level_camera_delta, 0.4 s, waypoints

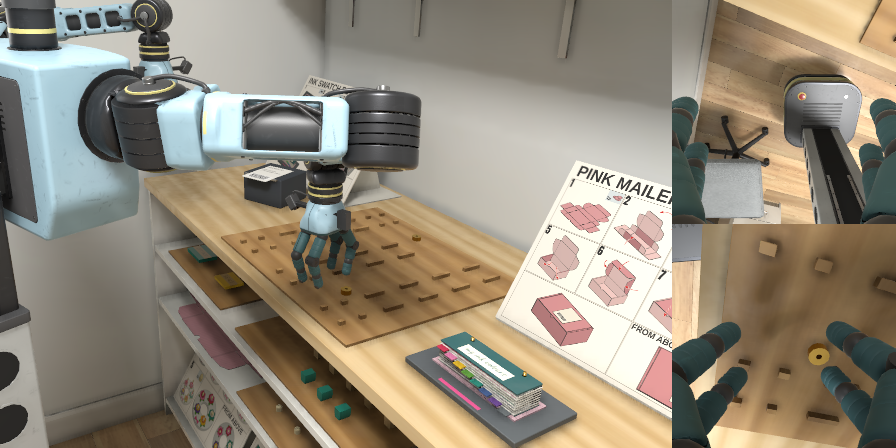R -2 485 1014, 3 100 -3, 67 0 75, 57, tips 19 -37 131, 19 36 131, -19 36 131, -19 -36 131. L -364 301 1321, 0 100 0, 79 0 -62, 112, tips 19 66 131, 19 -66 131, -19 -66 131, -19 66 131. Base. Camera 538, 1 36 93, 100 -4 0

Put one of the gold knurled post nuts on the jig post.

R516500508500437500501t500500500i500500500m500501500r500500500 B500500500
